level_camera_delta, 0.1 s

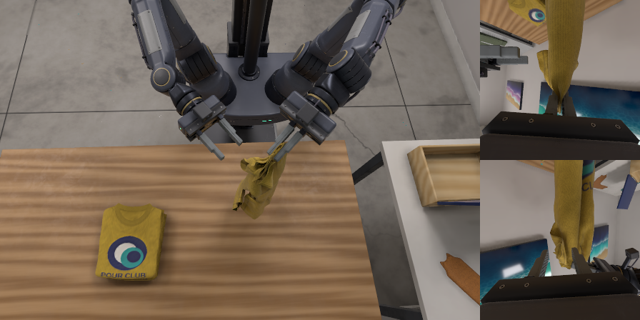R 13 638 285, 67 10 -73, 74 0 68, 46. L 109 562 241, -65 35 -68, 72 0 -69, 7. Base. Camera 1892, 6 93 37, 100 -6 0

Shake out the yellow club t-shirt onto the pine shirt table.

R522504478500500500490 L500500500500500500499 B500500500
